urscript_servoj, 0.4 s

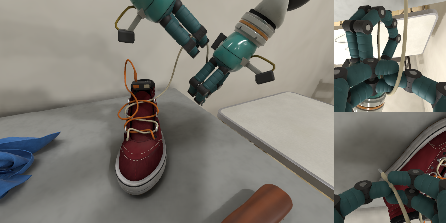R joints 107 68 -117 108 114 -25 -84, 485 -151 912, 21 46 -86, -62 74 25, 0, tips 0 -7 128, 12 5 131, -12 2 128. L joints 101 38 -87 90 115 -31 -122, 488 -142 1019, 9 -74 -66, 99 2 11, 0, tips 0 3 127, 12 1 129, -12 1 129. Torso joints 480. Base. Head -12 30. Camera 197 -19 1059, 85 -18 -50, -21 -98 0
servoj([1.8758, 1.1782, -2.0497, 1.8828, 1.9864, -0.4375, -1.4576]) # right
rq_move(255) # right
set_thumb([0.000, -0.007, 0.128]) # right
set_index([0.012, 0.005, 0.131]) # right
set_middle([-0.012, 0.002, 0.128]) # right
servoj([1.7701, 0.6604, -1.5174, 1.5636, 2.0152, -0.5460, -2.1206]) # left
rq_move(255) # left
set_thumb([0.000, 0.003, 0.127]) # left
set_index([0.012, 0.001, 0.129]) # left
set_middle([-0.012, 0.001, 0.129]) # left
set_torso([0.480])
set_base([0.000, 0.000, 0.0000])
set_head([-0.2091, 0.5262])

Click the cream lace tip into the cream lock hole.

servoj([1.8806, 1.2468, -2.0258, 1.8976, 2.0256, -0.4899, -1.5214]) # right
set_thumb([0.000, 0.005, 0.120]) # right
set_index([0.012, -0.008, 0.123]) # right
set_middle([-0.012, -0.006, 0.123]) # right
set_thumb([0.000, -0.009, 0.118]) # left
set_index([0.012, 0.011, 0.121]) # left
set_middle([-0.012, 0.013, 0.121]) # left
set_base([0.000, 0.000, -0.0002])
